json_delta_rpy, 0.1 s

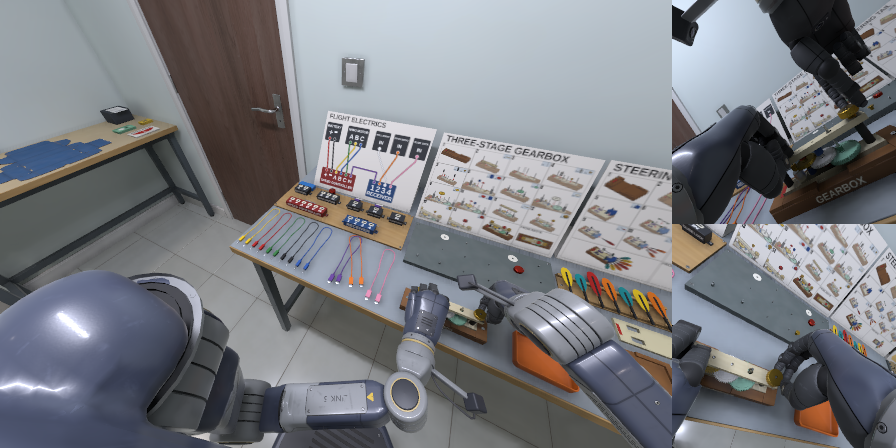R 439 -176 81, 1 1 -100, 98 -18 0, 0, tips 6 41 120, 23 60 125, 6 52 122, -10 43 56, -22 41 51. L 435 -65 72, 77 -2 -63, -63 1 -77, 0, tips 21 -44 80, 18 -46 124, 6 -43 74, -10 -40 66, -22 -38 60. Base. Camera 105 32 573, 64 31 -70, 43 -90 0

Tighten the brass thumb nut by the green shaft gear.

{"right": {"position": {"x": 0.4, "y": -0.7, "z": -0.6}, "rotation": {"roll": 0.2, "pitch": -0.2, "yaw": -1.6}, "thumb": {"thumb_x": -0.6, "thumb_y": 1.3, "thumb_z": -0.5}, "index": {"index_x": 0.2, "index_y": -1.6, "index_z": 0.6}, "middle": {"middle_x": -0.8, "middle_y": -1.0, "middle_z": 0.1}}}
